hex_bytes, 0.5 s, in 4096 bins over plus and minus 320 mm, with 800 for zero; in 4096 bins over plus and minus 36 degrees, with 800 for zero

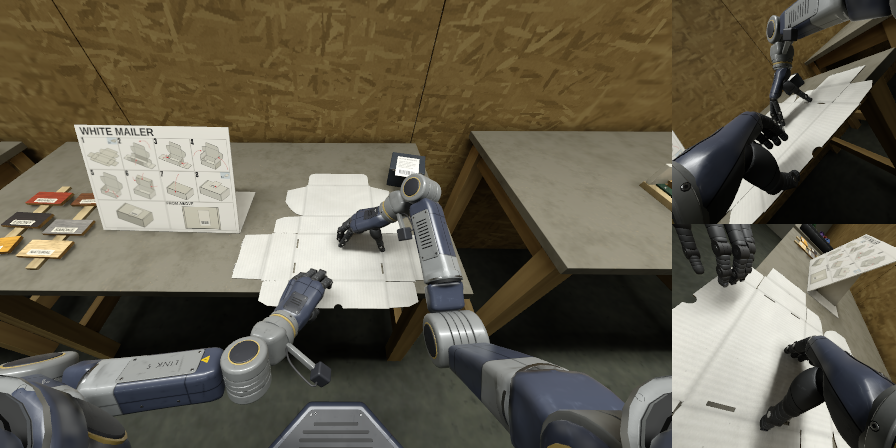R 73 574 434, -1 100 0, -99 -1 17, 96, tips 15 -12 123, 21 105 124, 4 107 125, -13 107 122, -27 101 104. L -35 551 263, 20 88 43, -37 47 -80, 49, tips 15 -15 124, 21 -79 125, 4 -79 125, -12 -80 122, -28 -82 109. Base. Head 0 48. Camera 590, 0 74 67, 100 0 0

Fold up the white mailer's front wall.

8018018598008008000008008008008008008007FC7F88048008008008008008008018017FE8008008007B6800800800800800800800800800800800800800800800800800800800800
